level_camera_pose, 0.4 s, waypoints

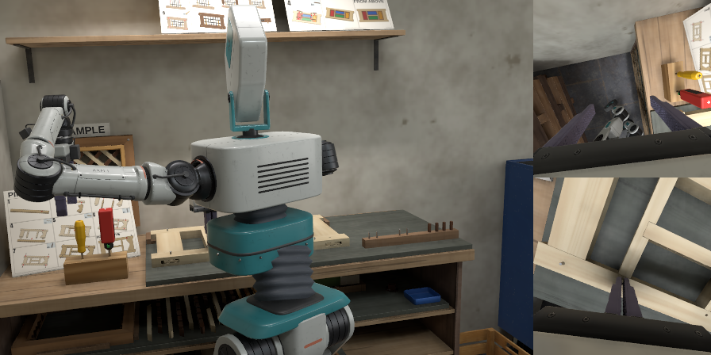R -206 548 1730, 1 100 0, 89 0 46, 5. L -540 314 1359, 0 100 0, -17 0 98, 128. Base. Camera 620, -1 19 98, 100 4 0
R448637683501600500589500546005 L365578590500600500483500598128 B500500500

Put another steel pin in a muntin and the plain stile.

R448637683501600500589500546018
